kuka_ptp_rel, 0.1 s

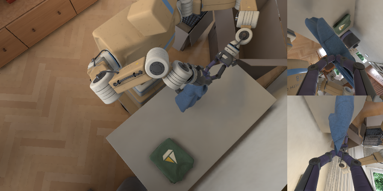R joints 144 14 -87 70 -67 46 1, 402 9 1235, 18 66 -73, -98 12 -14, 0, tips 0 -5 147, 0 8 148. L joints 109 49 -77 111 -50 30 -36, 401 86 1072, 9 -82 -56, 82 -26 51, 0, tips 0 10 146, 0 -7 146. Torso joints 389. Base. Camera 464 -358 1941, -22 17 -96, 65 76 -2

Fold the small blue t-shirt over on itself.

L: GRIP(32.5)
L: SET_thumb({thumb_x 0.0, thumb_y 2.0, thumb_z -0.1})
L: SET_index({index_x 0.0, index_y -2.7, index_z 0.6})
